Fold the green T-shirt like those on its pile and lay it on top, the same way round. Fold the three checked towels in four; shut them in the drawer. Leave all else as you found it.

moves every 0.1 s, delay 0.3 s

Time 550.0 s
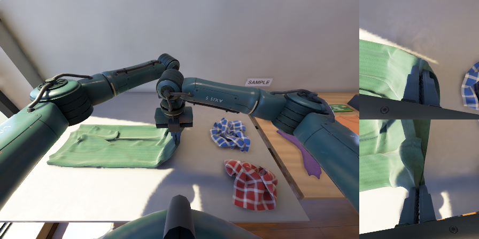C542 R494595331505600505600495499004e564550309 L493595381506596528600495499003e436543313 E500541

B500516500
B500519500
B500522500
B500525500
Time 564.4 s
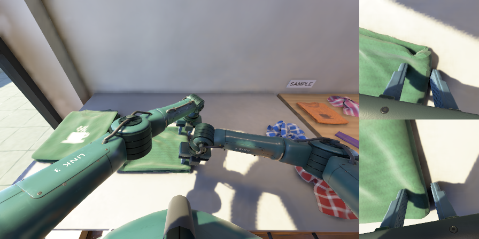C542 R506632330483597518598517498039e587575295 L505632371483597518598518499038e470561303 E500541

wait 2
R500501500 L500501500
R500502500 L500502500
hold
R500502501 L499502500
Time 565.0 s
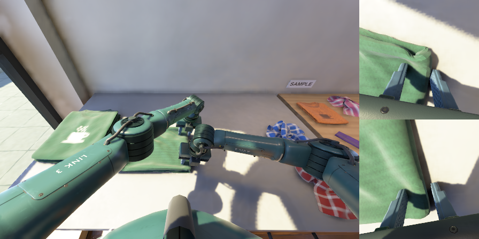C542 R506633330483597518598517498039e587575294 L505633371483597518598518498038e471561303 E500541

R499502501 L499502501
R499502500499500500492 L499502501500500500492
L500502500
hold
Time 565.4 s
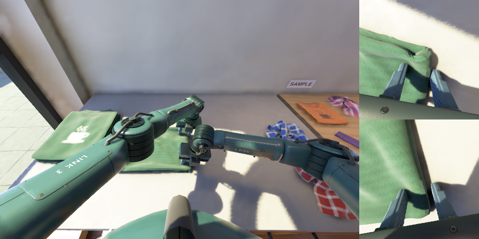C542 R506633330483597518598517498039e586575294 L505633372483597518598518498038e472561303 E500541

R501502501 L500503500
R501503501500500500492 L500503500500500499490
L500502500500500499490
R502503500500500499500
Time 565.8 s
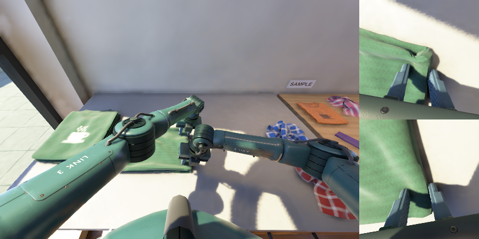C542 R505633330483597517598518498032e586575295 L505633372483597518598518498031e472561303 E500541

L499503501499500500500
R502503500500500499490 L499503500499500500492
L500503500
R501504501 L499503501500500500492
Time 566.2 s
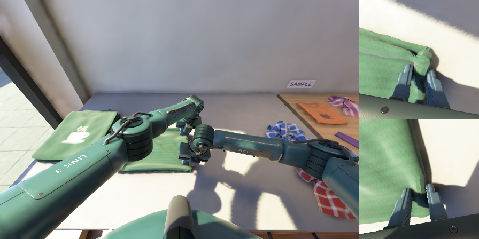C542 R505633330482597518598518498024e586575295 L505633372483597518598517498022e472561303 E500541

hold
R500500500500500500500 L500501501500500500507
R500500500500500500496
R500502501500500500490
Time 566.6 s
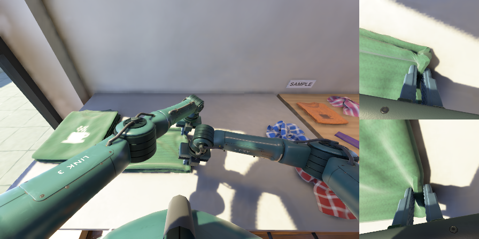C542 R505633330482597518598518498017e586575295 L505633372483597518598518498009e473561302 E500541

R500502500500500500505
R501504499499500499507 L499501500
hold
R500501500500500500500
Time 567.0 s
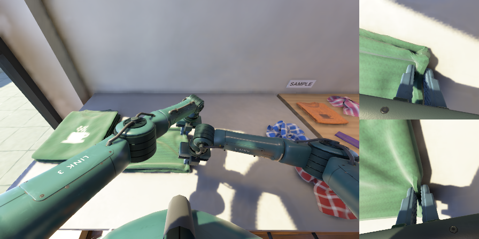C542 R505632330482597519598519499011e587575295 L505632372483597518598517498016e473561302 E500541

R500501500500500500497
hold
hold
hold
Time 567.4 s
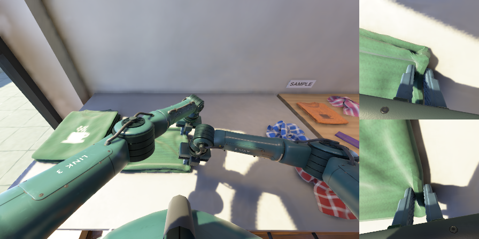C542 R505633330482597518598519498015e587575294 L505632372483597518598517498016e472561303 E500541

R501502500500500500493 L500501500500500500492
R500502500500500500493 L500502500500500500492
R500502500500500499495 L500502500500500500494
R500503500500500499495
hold
